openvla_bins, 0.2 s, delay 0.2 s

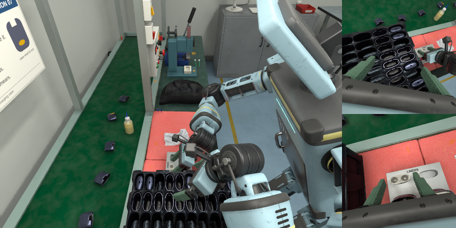R 10 227 969, -56 62 55, 5 -64 77, 65. L 51 188 629, -47 44 77, 54 -54 64, 110. Base. Camera 864, -2 -77 -64

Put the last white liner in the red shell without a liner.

127 130 129 128 128 128 150 128 128 128 128 128 128 255 128 128 128
